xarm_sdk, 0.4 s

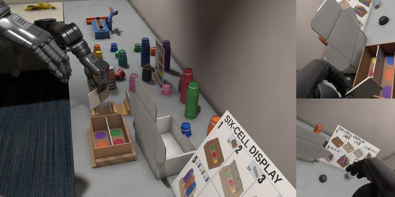R 464 -184 439, 0 0 -100, 100 0 0, 96, tips 15 -12 123, 21 106 124, 4 106 125, -13 107 122, -28 104 102. L 505 182 181, 9 -1 -100, -86 50 -9, 0, tips 15 -37 124, 24 -51 125, 7 -51 125, -10 -42 57, -22 -41 51. Base. Camera 729 -765 745, -3 84 -54, 100 4 0
right.set_servo_cartesian([463.8, -184.4, 439.1, 179.9, 0.0, 90.0])
right.set_gripper_position(850)
right.move_thumb(15.0, -12.0, 123.1)
right.move_index(21.1, 105.6, 124.2)
right.move_middle(4.0, 106.3, 125.3)
right.move_ring(-12.5, 106.7, 121.6)
right.move_little(-28.1, 104.4, 102.2)
left.set_servo_cartesian([505.1, 182.0, 180.8, -175.1, 2.3, -119.8])
left.set_gripper_position(0)
left.move_thumb(14.9, -37.4, 123.7)
left.move_index(23.5, -51.5, 124.9)
left.move_middle(6.7, -50.9, 125.3)
left.move_ring(-10.4, -41.8, 56.7)
left.move_little(-21.8, -41.2, 51.2)
base.move(0.0, 0.0, 0.0)

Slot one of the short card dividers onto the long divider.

right.set_servo_cartesian([463.8, -184.8, 439.1, 179.9, 0.0, 90.0])
left.set_servo_cartesian([533.8, 92.7, 170.4, -175.3, 3.4, -145.9])
left.move_thumb(15.7, -47.1, 120.6)
left.move_index(22.9, -48.2, 123.9)
left.move_middle(6.0, -45.7, 122.8)
left.move_ring(-10.3, -42.7, 55.8)
left.move_little(-21.2, -40.8, 51.4)
base.move(-0.1, 0.2, 0.0)
